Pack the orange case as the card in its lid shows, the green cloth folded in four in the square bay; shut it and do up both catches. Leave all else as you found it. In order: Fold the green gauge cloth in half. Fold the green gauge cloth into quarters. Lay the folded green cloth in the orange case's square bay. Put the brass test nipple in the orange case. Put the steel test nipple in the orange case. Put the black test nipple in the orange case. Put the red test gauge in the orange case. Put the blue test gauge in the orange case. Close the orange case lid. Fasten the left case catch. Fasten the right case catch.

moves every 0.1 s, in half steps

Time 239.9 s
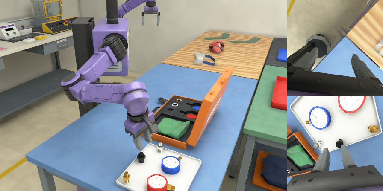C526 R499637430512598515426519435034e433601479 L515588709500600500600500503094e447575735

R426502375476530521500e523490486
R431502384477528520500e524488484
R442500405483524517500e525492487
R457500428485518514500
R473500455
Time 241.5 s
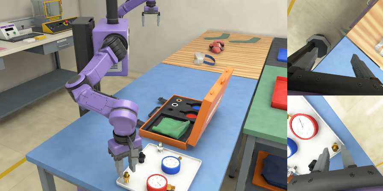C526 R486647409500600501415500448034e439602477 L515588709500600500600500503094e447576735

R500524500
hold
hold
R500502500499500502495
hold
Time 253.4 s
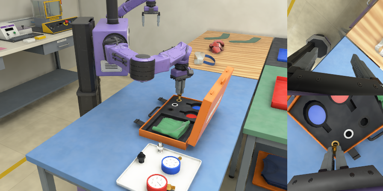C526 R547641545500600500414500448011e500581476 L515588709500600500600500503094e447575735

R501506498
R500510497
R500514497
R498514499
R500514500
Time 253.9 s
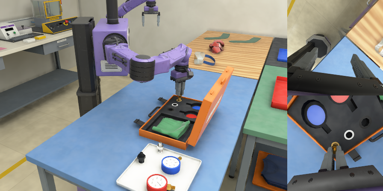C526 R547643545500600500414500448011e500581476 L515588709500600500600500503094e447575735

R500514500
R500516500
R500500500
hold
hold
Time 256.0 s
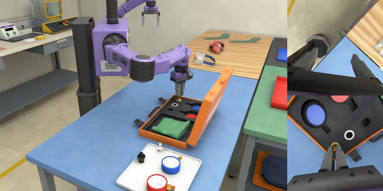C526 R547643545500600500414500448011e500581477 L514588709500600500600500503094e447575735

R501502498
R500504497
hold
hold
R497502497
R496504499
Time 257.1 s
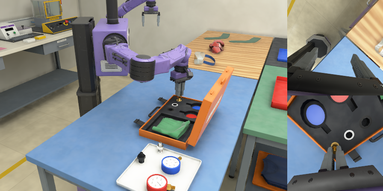C526 R547643545500600499414500448011e500581477 L515588709500600500600500503094e447575735

R503504503
hold
R501502498
hold
R500502497
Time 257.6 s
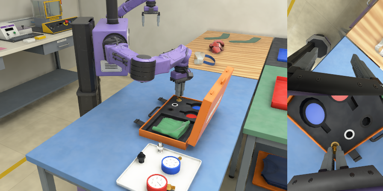C526 R547644546499600500415499448011e500581477 L514588709500600500600500503094e447575735

R501504498
hold
R500504500
R500504500500500500500
R500506500
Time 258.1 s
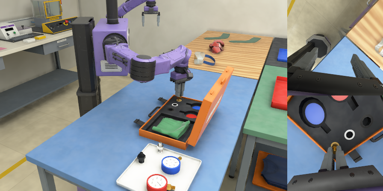C526 R547645546500600500414500448011e500581477 L515588709500600500600500503094e447575735

R500506500502500501500
hold
R498504499
R498504499
R498506499
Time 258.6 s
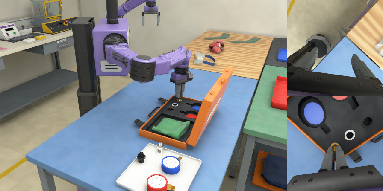C526 R547646546499600501414499448011e500582477 L515588709500600500600500503094e447575735

R500506500499500502500
hold
R500504500
R500504500500500500500
R500504500
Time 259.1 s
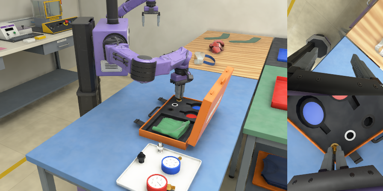C526 R547647546498600500415499448011e501582477 L515588709500600500600500503094e447575735

R500504500
R500504500
R500506500
hold
R500508500
R500506500
hold
R500504500
hold
R500500500
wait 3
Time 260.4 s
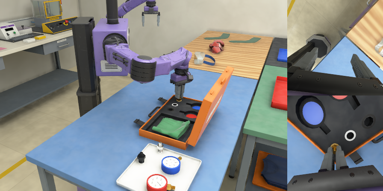C526 R547647546498600500415499448011e500582477 L515588709500600500600500503094e447575735

hold
R500500500500500500521
hold
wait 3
R500494500
R500482500
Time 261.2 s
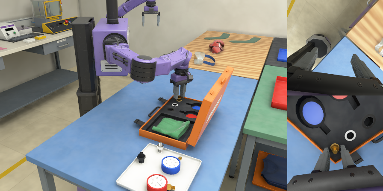C526 R547647546498600500415499448032e501582477 L515588709500600500600500503094e447575735

R500464494500500500503
R496448486
R489448458
R476460424
R467478389
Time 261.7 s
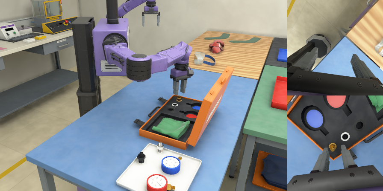C526 R546639540499600500414499448035e494580474 L515588709500600499600500503094e447575735

R460490369500500500500
R456496358
R455500357
R455500357
R455502357e371520502
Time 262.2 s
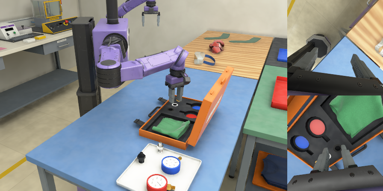C526 R537637513499600501414500448035e467584468 L515588709500600499600500503094e447575735

R455502354497500500500e382516511
R454502351
R453500353
R455500354498500499500
R455500354
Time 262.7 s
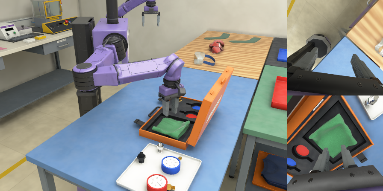C526 R528637485500600500414500448035e446588472 L515588709500600500600500503094e447575735

R456502353
R456502356
R458502363
R463500381
R469500404
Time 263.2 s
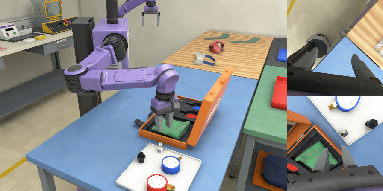C526 R520637457500600501414501448035e438591475 L515588709500600500600500503094e447575735

R480500435
hold
R495500485
hold
hold
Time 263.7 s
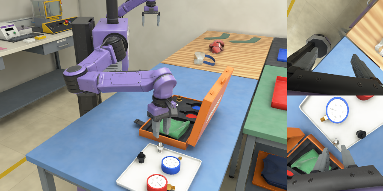C526 R517637449500600500414500448035e437591475 L515588709500600500600500503094e447575735

hold
R501516498
R501534496
R501548496
R500554497
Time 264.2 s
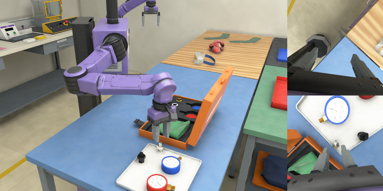C526 R517643449500600500414500448035e438592475 L515588709500600500600500503094e447575735

R498548499
R498538499
R500524500
hold
hold
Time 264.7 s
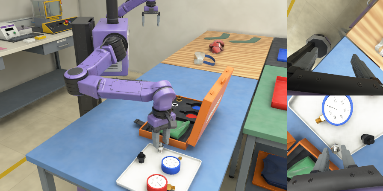C526 R517649448500600500414500448035e437594475 L515588709500600500600500503094e447575735

R500502500500500500494
hold
R500500500500500500471
hold
hold
hold
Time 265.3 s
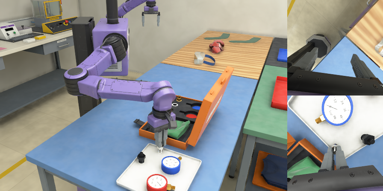C526 R517649448500600500414500448011e437594475 L515588709500600500600500503094e447575735

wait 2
R500474500
R500448503
R504416517
R510404538
R521420574
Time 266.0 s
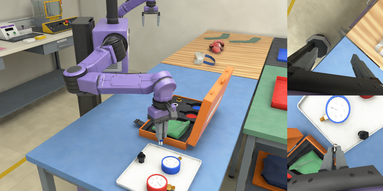C526 R517638450500600500414500448011e437591475 L515588709500600500600500503094e447575735

R529450607
R536478632
R538492645
R538498648
R538500648
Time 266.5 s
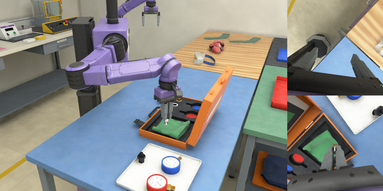C526 R524632474500600499414500448011e441587473 L515588709500600500600500503094e447575735

R539500650
R539502650
R539502650
R539500650
R540500649
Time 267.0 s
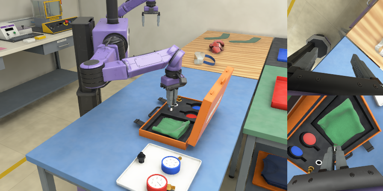C526 R533632504500600499414499448011e457583469 L515588709500600500600500503094e447575735

R538502648
R536512638
R533526624
R522540591
R512548553
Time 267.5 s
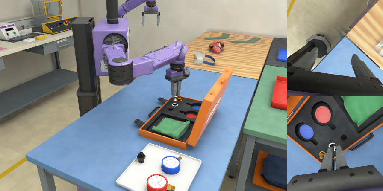C526 R540636530499600499415499448011e481582470 L515588709500600500600500503094e447575735

R506538524
hold
hold
hold
hold
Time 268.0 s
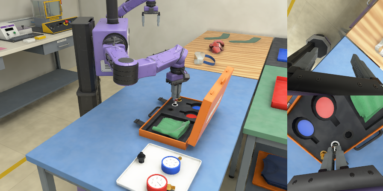C526 R541640533500600500414500448011e484582471 L515588709500600500600500503094e447575735

R499500502
R499504502
R497508503
R497512503
R499514502
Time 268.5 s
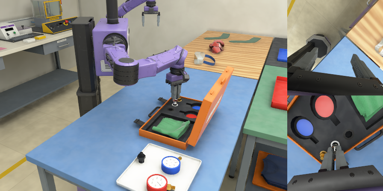C526 R540642533500600500414500448011e484582471 L515588709500600500600500503094e447575735

R500516500
R500516500
R500516500
R500514500
R500514500
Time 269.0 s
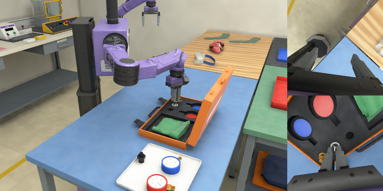C526 R540645533500600500414500448011e485583471 L515588709500600500600500503094e447575735

R500514500
R500512500
hold
hold
hold
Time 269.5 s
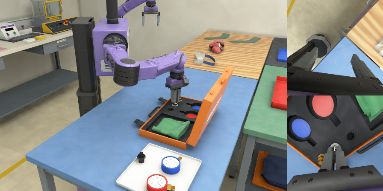C526 R541647533500600500414500448011e485583471 L515588709500600500600500503094e447575735

R500500500500500500521
hold
hold
R500492500
R500480500
R498462493
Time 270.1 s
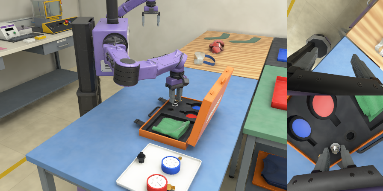C526 R541646533500600500414500448032e485583471 L515588709500600500600500503094e447575735

R492446482
R480448450
R464462413
R449482382
R444492363
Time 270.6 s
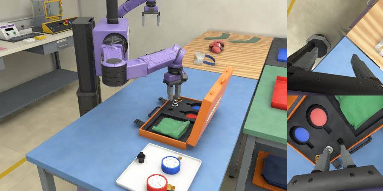C526 R536638522500600500414500448032e471583469 L515588709500600499600500503094e447575735

R438498355
R439500354e355510520
R437502353e370512530
R437502353
R437500350
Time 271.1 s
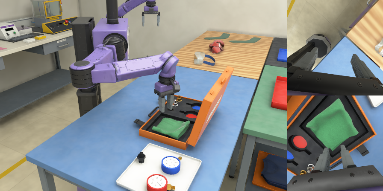C526 R524637493500600501414501448032e442586473 L515588709500600499600500503094e447575735

R437500350
R437502350
R436502351
R436502351
R437500350
